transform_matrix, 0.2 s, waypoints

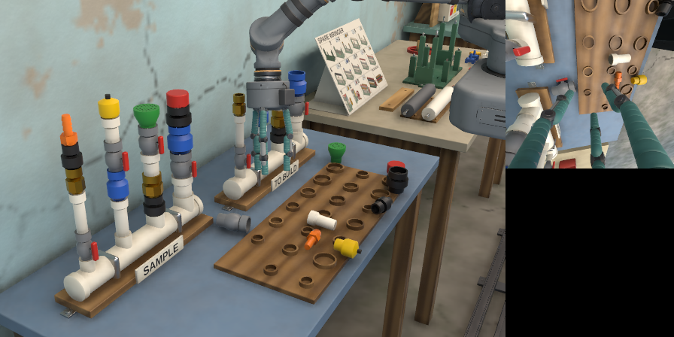R 539 170 925, -17 23 -96, -73 -68 -3, 67. Base. Camera -55 1245 1504, 46 -78 -43, -86 -51 0
matrix: 0.661 -0.730 -0.174 0.539 -0.692 -0.683 0.234 0.170 -0.289 -0.034 -0.957 0.925; gripper: 0.067
base: 0.000 0.000 0.000

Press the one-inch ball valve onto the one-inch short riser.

matrix: 0.545 -0.828 -0.135 0.543 -0.798 -0.561 0.221 0.182 -0.258 -0.012 -0.966 0.903
